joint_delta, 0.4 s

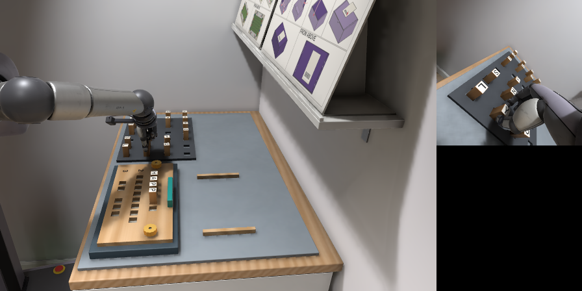R joints 121 56 49 110 -52 -41 -44, 458 -104 50, 0 0 -100, 27 96 0, 8, tips 13 24 104, 13 53 106, 6 37 62, -9 33 55. Torso joints 750. Base. Camera 389 -1061 552, 26 84 -47, 96 -28 3

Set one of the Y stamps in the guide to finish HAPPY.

R507502501502502493503492t501508498i502490497m500500498r500500499 B500500500
